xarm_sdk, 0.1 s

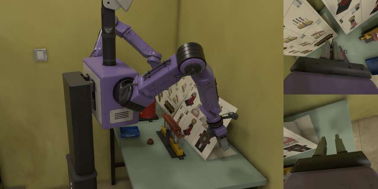R 477 -342 132, 39 -9 -91, -23 -97 0, 30. L 484 217 231, 45 0 -89, -74 -56 -37, 13. Base. Camera -335 -1213 814, 39 85 -36, 91 -41 1
right.set_servo_cartesian([477.0, -342.4, 132.5, -179.9, -23.9, -13.5])
right.set_gripper_position(275)
left.set_servo_cartesian([484.5, 216.6, 231.1, -157.3, -14.6, -58.8])
left.set_gripper_position(121)
base.move(0.0, 0.0, 0.0)

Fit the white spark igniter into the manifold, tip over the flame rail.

right.set_servo_cartesian([476.8, -342.4, 132.5, -179.9, -23.9, -13.5])
left.set_servo_cartesian([447.0, 156.5, 221.0, -162.8, -19.8, -49.2])
left.set_gripper_position(3)
base.move(0.2, 0.0, 0.0)
